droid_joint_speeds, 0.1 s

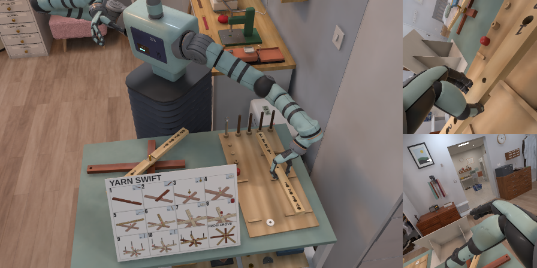R joints 108 56 -48 132 -135 73 -61, 342 72 499, -2 91 -42, 100 4 4, 81, tips 13 -10 103, 18 89 104, 3 90 105. L joints -18 66 46 51 133 -102 -77, 222 746 81, 21 23 -95, -73 69 0, 26, tips 13 -20 104, 20 -59 105, 5 -58 105. Torso joints 253. Base. Camera 1091 1012 1185, -56 -41 -72, -59 81 -1

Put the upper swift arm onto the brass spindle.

[0.00, 0.00, 0.00, 0.01, 0.00, 0.00, 0.00, 0.00, 0.000, 0.000, 0.000, 0.000, 0.000, 0.000, 0.000, 0.000, 0.000, -0.01, 0.00, 0.01, 0.01, 0.00, 0.00, 0.00, 0.86, 0.000, 0.000, 0.000, 0.000, 0.000, 0.000, 0.000, 0.000, 0.000, 0.000, 0.000, 0.000, 0.00]
